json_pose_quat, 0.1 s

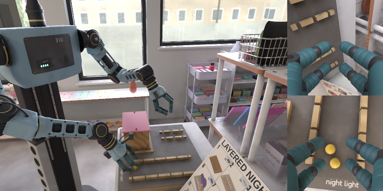R 494 38 72, 39 42 -82, 73 -69 0, 29, tips 19 -23 131, 19 23 131, -19 23 131, -19 -23 131. L 511 314 202, 55 10 -83, 73 41 54, 11, tips 19 13 131, 19 -14 131, -19 -14 131, -19 14 131. Base. Camera 884 -422 637, -53 75 -39, 82 57 -2
{"right": {"position": [0.494, 0.038, 0.072], "rotation": [0.121, -0.876, -0.377, -0.276], "gripper": 0.029, "thumb": [0.019, -0.023, 0.131], "index": [0.019, 0.023, 0.131], "middle": [-0.019, 0.023, 0.131], "ring": [-0.019, -0.023, 0.131]}, "left": {"position": [0.511, 0.314, 0.202], "rotation": [0.219, 0.505, 0.811, 0.198], "gripper": 0.011, "thumb": [0.019, 0.013, 0.131], "index": [0.019, -0.014, 0.131], "middle": [-0.019, -0.014, 0.131], "ring": [-0.019, 0.014, 0.131]}, "base": [0.000, 0.000, 0.000]}

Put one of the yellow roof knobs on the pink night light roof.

{"right": {"position": [0.493, 0.038, 0.066], "gripper": 0.030}}
